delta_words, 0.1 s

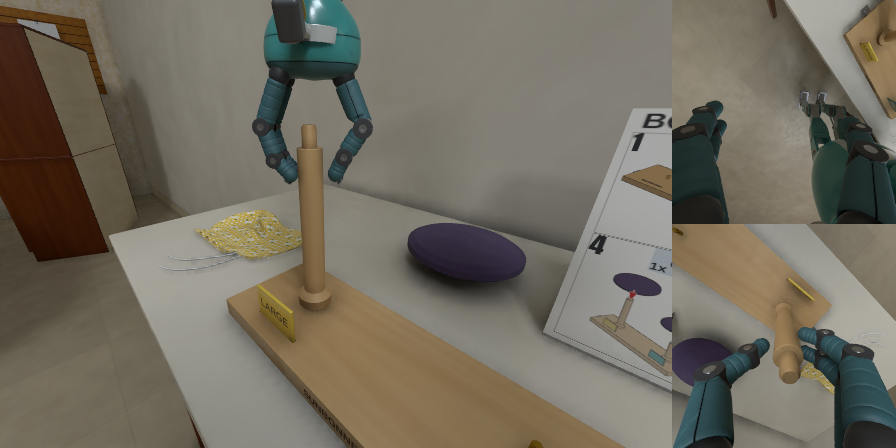R -25 59 295, -2 100 -1, -100 -2 9, 31, tips 0 -25 145, 12 23 146, -12 23 146. L -344 -88 152, 0 100 0, 100 0 0, 126, tips 0 75 145, 12 -74 147, -12 -74 147. Base. Head 0 23. Camera 265, 0 40 92, 100 0 0

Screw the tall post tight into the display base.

R away 1 tipaway 1 ccw 26t500500500i500499500m500499500 L right 0 B500500500
